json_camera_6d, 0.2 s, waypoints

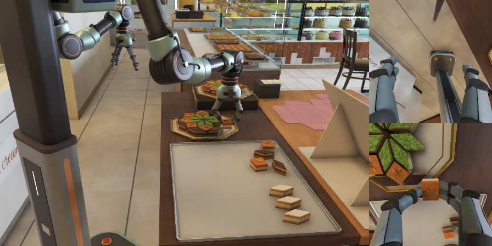R 163 -10 1191, -1 91 40, 100 -2 5, 29, tips 0 -24 145, 12 23 146, -12 23 146. L -279 -271 1451, -1 91 40, 80 25 -55, 126, tips 0 75 145, 12 -74 147, -12 -74 147. Base. Camera 546, 1 -91 -41
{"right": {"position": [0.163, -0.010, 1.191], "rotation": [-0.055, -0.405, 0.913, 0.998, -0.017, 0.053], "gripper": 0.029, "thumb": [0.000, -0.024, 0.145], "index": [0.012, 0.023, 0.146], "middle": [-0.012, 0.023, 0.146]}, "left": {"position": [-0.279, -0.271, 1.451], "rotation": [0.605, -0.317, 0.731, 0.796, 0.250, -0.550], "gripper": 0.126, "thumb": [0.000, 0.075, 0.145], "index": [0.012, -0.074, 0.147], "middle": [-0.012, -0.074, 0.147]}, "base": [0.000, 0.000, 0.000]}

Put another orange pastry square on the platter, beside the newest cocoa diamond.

{"right": {"position": [0.163, -0.010, 1.190], "rotation": [-0.052, -0.407, 0.912, 0.999, -0.014, 0.051], "gripper": 0.016, "thumb": [0.000, -0.016, 0.143], "index": [0.012, 0.017, 0.144], "middle": [-0.012, 0.017, 0.144]}, "left": {"position": [-0.279, -0.271, 1.449], "rotation": [0.605, -0.319, 0.730, 0.796, 0.251, -0.550], "gripper": 0.126, "thumb": [0.000, 0.075, 0.145], "index": [0.012, -0.074, 0.147], "middle": [-0.012, -0.074, 0.147]}, "base": [0.045, 0.032, 0.000]}
